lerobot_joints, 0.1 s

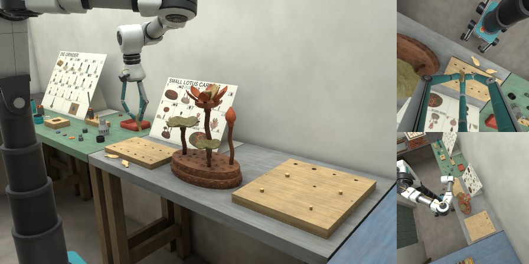R joints 86 47 -106 119 -104 70 163, 383 -111 195, 5 7 -100, -3 100 7, 1, tips 0 -13 199, 4 2 200, -4 1 200. Torso joints 487. Base. Camera -304 -1208 543, 63 71 -31, 74 -68 -4
{"j1.pos": 86.0, "j2.pos": 47.2, "j3.pos": -106.2, "j4.pos": 119.0, "j5.pos": -104.2, "j6.pos": 70.3, "j7.pos": 163.0, "grip.pos": 1, "thumb_x.pos": 0.0, "thumb_y.pos": -12.6, "thumb_z.pos": 198.5, "index_x.pos": 4.2, "index_y.pos": 1.5, "index_z.pos": 199.9, "middle_x.pos": -3.6, "middle_y.pos": 1.4, "middle_z.pos": 200.0, "t1.pos": 487.3, "forward.pos": 0.0, "left.pos": 0.0, "turn_left.pos": 0.0}

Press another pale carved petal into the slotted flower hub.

{"j1.pos": 91.9, "j2.pos": 58.9, "j3.pos": -104.2, "j4.pos": 119.6, "j5.pos": -96.2, "j6.pos": 70.8, "j7.pos": 155.5, "grip.pos": 7, "thumb_x.pos": 0.0, "thumb_y.pos": -0.5, "thumb_z.pos": 193.9, "index_x.pos": -15.0, "index_y.pos": -8.7, "index_z.pos": 190.4, "middle_x.pos": 15.4, "middle_y.pos": -8.7, "middle_z.pos": 190.6, "t1.pos": 485.9, "forward.pos": 0.0, "left.pos": 0.2, "turn_left.pos": 0.0}
